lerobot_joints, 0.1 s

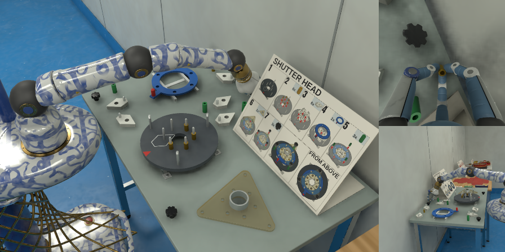R joints 6 73 17 40 -4 41 38, 823 47 21, 47 20 -86, 71 -67 23, 10, tips 0 -13 146, 11 7 145, -10 7 146. Torso joints 534. Base. Camera 278 -1025 994, 18 70 -69, 96 -29 -4
{"j1.pos": 5.7, "j2.pos": 72.7, "j3.pos": 16.6, "j4.pos": 39.7, "j5.pos": -3.7, "j6.pos": 40.6, "j7.pos": 37.7, "grip.pos": 7, "thumb_x.pos": 0.0, "thumb_y.pos": -13.4, "thumb_z.pos": 146.2, "index_x.pos": 10.8, "index_y.pos": 6.7, "index_z.pos": 145.1, "middle_x.pos": -9.9, "middle_y.pos": 7.1, "middle_z.pos": 145.8, "t1.pos": 533.6, "forward.pos": 0.0, "left.pos": 0.0, "turn_left.pos": 0.0}

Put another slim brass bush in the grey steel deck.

{"j1.pos": 6.4, "j2.pos": 69.6, "j3.pos": 16.7, "j4.pos": 43.3, "j5.pos": -3.5, "j6.pos": 40.1, "j7.pos": 37.9, "grip.pos": 0, "thumb_x.pos": 0.0, "thumb_y.pos": -4.9, "thumb_z.pos": 142.3, "index_x.pos": 4.0, "index_y.pos": 1.9, "index_z.pos": 141.2, "middle_x.pos": -1.9, "middle_y.pos": -0.9, "middle_z.pos": 140.8, "t1.pos": 533.7, "forward.pos": 0.0, "left.pos": -0.1, "turn_left.pos": 0.0}
